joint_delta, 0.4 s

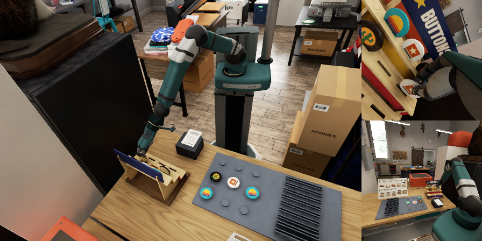R joints 35 48 93 -11 -24, 623 -391 1035, 8 -35 -93, 95 -27 18, 2, tips 15 38 125, 24 56 126, 7 55 126. Torso joints 782. Base. Camera 1194 41 1845, -69 -26 -68, -23 96 -13

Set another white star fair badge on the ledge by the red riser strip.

R500506495499500498t501509497i499496498m500495498 B500500500
